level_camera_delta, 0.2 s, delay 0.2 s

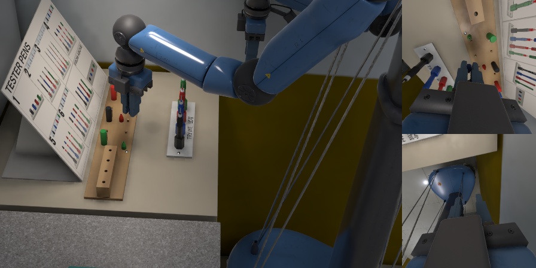R 176 937 1402, -1 100 0, 3 0 100, 30. L -128 980 1207, -1 100 1, -87 -2 49, 11. Base. Camera 1943, 3 66 75, 100 -5 0

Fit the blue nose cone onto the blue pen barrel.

R501500500 L583455515501443499489 B500500500
